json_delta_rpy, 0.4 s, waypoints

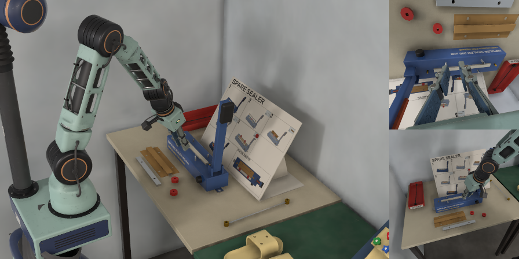R 480 170 938, 41 16 -90, -22 97 7, 23. Camera -348 -1347 1979, 44 75 -50, 87 -50 0

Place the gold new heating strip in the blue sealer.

{"arm": {"position": {"x": -38.2, "y": -142.4, "z": -1.0}, "rotation": {"roll": -5.5, "pitch": 3.0, "yaw": -6.3}}}
